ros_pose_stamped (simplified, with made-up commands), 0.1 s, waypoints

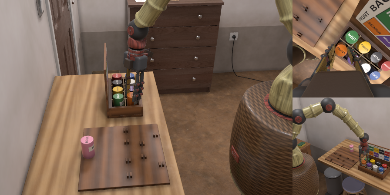R 512 -388 93, 11 8 -99, 62 -79 1, 44. Base. Camera 623 752 809, -12 -83 -54, -99 15 0
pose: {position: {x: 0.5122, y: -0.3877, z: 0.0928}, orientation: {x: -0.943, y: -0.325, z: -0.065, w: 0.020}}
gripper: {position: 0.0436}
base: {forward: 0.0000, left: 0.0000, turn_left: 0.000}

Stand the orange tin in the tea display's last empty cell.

pose: {position: {x: 0.5110, y: -0.3868, z: 0.0898}, orientation: {x: -0.945, y: -0.320, z: -0.066, w: 0.018}}
gripper: {position: 0.0517}
base: {forward: -0.0004, left: -0.0009, turn_left: 0.000}
